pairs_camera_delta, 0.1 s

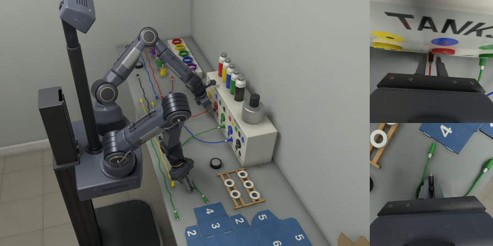R 21 286 1642, 38 85 36, -59 52 -62, 12. L 141 -79 2003, 45 59 67, 28 62 -73, 24. Base. Camera 1301, 0 -76 -65

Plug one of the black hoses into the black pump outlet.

R: position x=+7 y=-31 z=-17 rotation rx=-0.5 ry=-5.1 rz=-1.7 grip=-12 | L: position x=-20 y=-15 z=-18 rotation rx=+0.0 ry=-3.8 rz=-2.5 | base forward=+0 left=+0 turn_left=+0.0
